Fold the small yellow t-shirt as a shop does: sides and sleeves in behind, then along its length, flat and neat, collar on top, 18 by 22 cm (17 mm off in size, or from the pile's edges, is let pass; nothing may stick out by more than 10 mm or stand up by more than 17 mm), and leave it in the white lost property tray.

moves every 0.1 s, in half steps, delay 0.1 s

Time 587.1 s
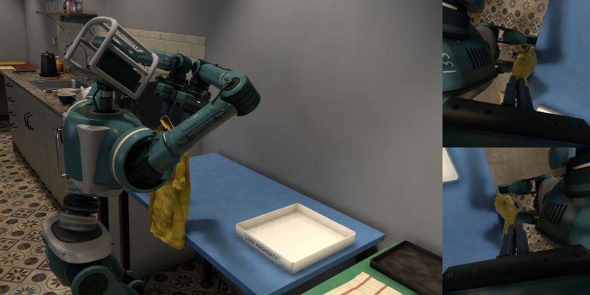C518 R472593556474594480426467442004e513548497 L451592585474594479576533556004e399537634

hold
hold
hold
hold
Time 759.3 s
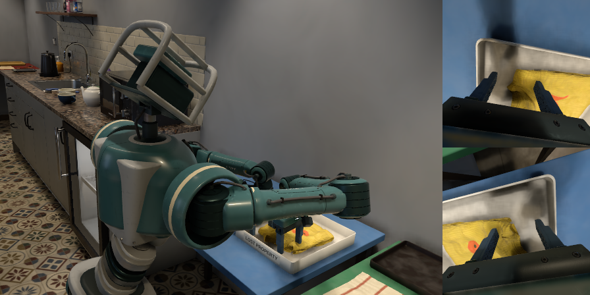C518 R562671516508599507421511440072e575592443 L543670541508599506582489557072e475619578

R500478500499500501500 L500478500
R500472500499500501500 L500474500
R501468501499500501492 L501470501499500501492
R506466503497500503500 L506466503497500503500
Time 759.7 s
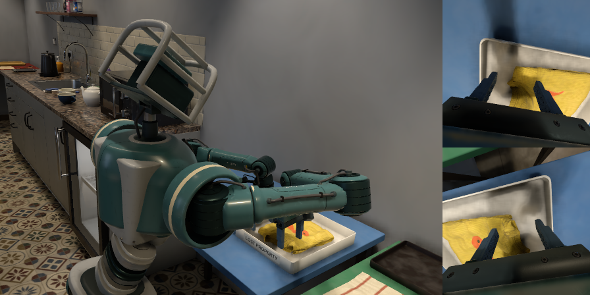C518 R562666516507600506421509440072e574590443 L543665541508600506582490557071e475617579

R510464507497500503483 L510464507499500504488
R517466514497500503500 L517466514499498504500
R524468519497500503489 L525466520496498504489
R531474523497500506500 L529472522496498504500
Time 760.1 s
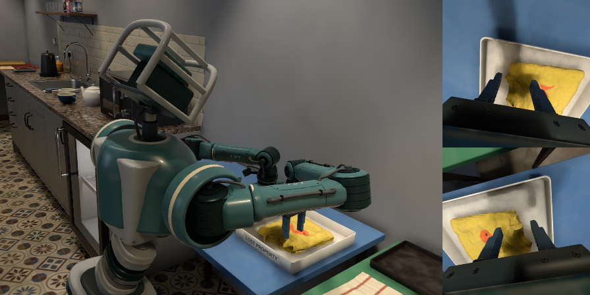C518 R565659518505600504421507439050e574587443 L545657543505600504581494558050e477614578

R531482523496500504487 L531482523497498503486
R528490523496500504500 L529492522499498504500
R525496520497500503488 L525496520499498504488
R522500517e496500518 L522498517497498503500
